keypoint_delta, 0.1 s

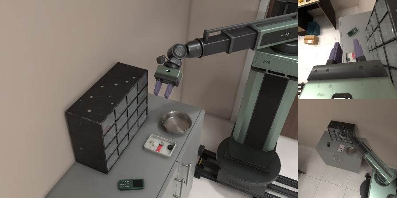R 58 701 914, -35 56 -75, -91 0 42, 34. Base. Camera 1035, 1 63 78, 100 -1 0

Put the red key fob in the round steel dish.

R501527501498495498498495498 B500500500
